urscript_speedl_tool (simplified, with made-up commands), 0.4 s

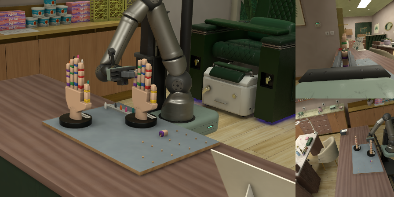R -30 474 1786, 58 -20 -79, -80 0 -60, 19. Base. Camera 670, 1 30 95, 100 -3 0

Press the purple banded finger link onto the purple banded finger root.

speedl(in_tool([0.011, -0.001, 0.004, 0.01, 0.05, -0.01]), a=5)
rq_move(189)
set_base([0.000, 0.000, 0.000])
